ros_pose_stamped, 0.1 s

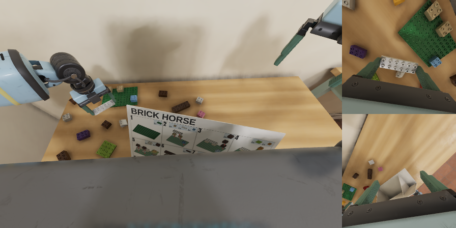R 401 -340 351, 0 0 -100, -65 -76 0, 110. L 500 287 93, 1 -1 -100, 60 -80 1, 95. Base. Head -3 60. Camera 182 -4 550, 49 -3 -87, -5 -100 0
right_pose: {position: {x: 0.4006, y: -0.3401, z: 0.3512}, orientation: {x: -0.939, y: 0.344, z: -0.001, w: 0.001}}
right_gripper: {position: 0.1100}
left_pose: {position: {x: 0.5001, y: 0.2871, z: 0.0934}, orientation: {x: 0.949, y: 0.315, z: 0.004, w: 0.007}}
left_gripper: {position: 0.0949}
base: {forward: 0.0000, left: 0.0000, turn_left: 0.000}
head: {pan: -0.052, tilt: 1.052}

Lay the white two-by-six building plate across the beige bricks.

right_pose: {position: {x: 0.4000, y: -0.3396, z: 0.3516}, orientation: {x: -0.939, y: 0.344, z: -0.002, w: 0.001}}
left_pose: {position: {x: 0.5069, y: 0.2875, z: 0.0930}, orientation: {x: 0.952, y: 0.305, z: 0.004, w: 0.007}}
left_gripper: {position: 0.0850}
base: {forward: -0.0001, left: 0.0001, turn_left: 0.000}
